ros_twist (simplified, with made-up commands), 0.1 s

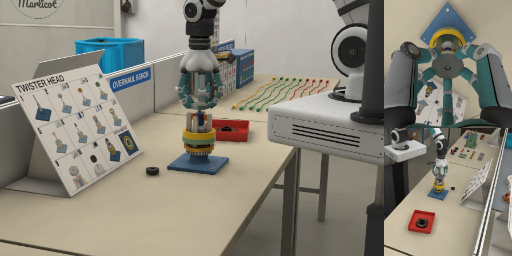R 528 20 182, 0 0 -100, -23 97 0, 48, tips 0 -33 146, 31 -10 146, 18 25 146, -20 26 146, -30 -10 146. Camera -504 1169 490, 66 -71 -24, -73 -68 1

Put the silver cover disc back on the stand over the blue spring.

twist: {linear: {x: 0.001, y: 0.001, z: -0.025}, angular: {x: 0.00, y: 0.01, z: 0.77}}
gripper: {position: 0.033}
thumb: {thumb_x: 0.000, thumb_y: 0.000, thumb_z: 0.000}
index: {index_x: 0.000, index_y: 0.000, index_z: 0.000}
middle: {middle_x: 0.000, middle_y: 0.000, middle_z: 0.000}
ring: {ring_x: 0.000, ring_y: 0.000, ring_z: 0.000}
little: {little_x: 0.000, little_y: 0.000, little_z: 0.000}
